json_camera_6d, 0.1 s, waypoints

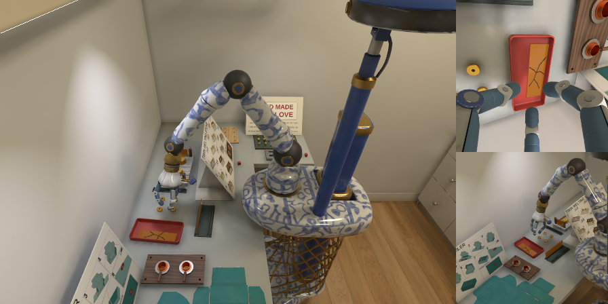R -244 208 1097, -16 93 32, -52 20 -83, 33, tips 0 -25 147, 21 12 147, -21 12 147. Base. Camera 993, 1 -78 -62
{"arm": {"position": [-0.244, 0.208, 1.097], "rotation": [0.840, 0.302, -0.452, -0.519, 0.197, -0.832], "gripper": 0.033, "thumb": [0.000, -0.025, 0.147], "index": [0.021, 0.012, 0.147], "middle": [-0.021, 0.012, 0.147]}, "base": [0.000, 0.000, 0.000]}

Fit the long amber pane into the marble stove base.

{"arm": {"position": [-0.198, 0.201, 1.106], "rotation": [0.573, 0.457, -0.680, -0.805, 0.160, -0.571], "gripper": 0.032, "thumb": [0.000, -0.024, 0.146], "index": [0.021, 0.012, 0.147], "middle": [-0.021, 0.012, 0.146]}, "base": [0.000, 0.000, -0.001]}
